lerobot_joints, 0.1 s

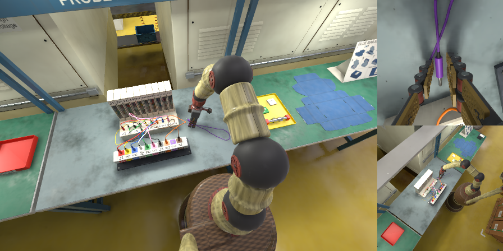R joints 2 20 47 81 16 33 -85, 580 21 27, -2 15 -99, -93 35 7, 23. Torso joints 248. Base. Camera 45 176 924, 50 -12 -86, -23 -97 0
{"j1.pos": 2.3, "j2.pos": 20.3, "j3.pos": 47.2, "j4.pos": 81.3, "j5.pos": 16.1, "j6.pos": 33.4, "j7.pos": -85.2, "grip.pos": 17, "t1.pos": 247.6, "forward.pos": 0.0, "left.pos": 0.0, "turn_left.pos": 0.0}

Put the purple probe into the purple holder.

{"j1.pos": 2.2, "j2.pos": 20.8, "j3.pos": 47.5, "j4.pos": 81.1, "j5.pos": 16.4, "j6.pos": 32.9, "j7.pos": -85.4, "grip.pos": 17, "t1.pos": 247.6, "forward.pos": 0.1, "left.pos": 0.0, "turn_left.pos": 0.0}
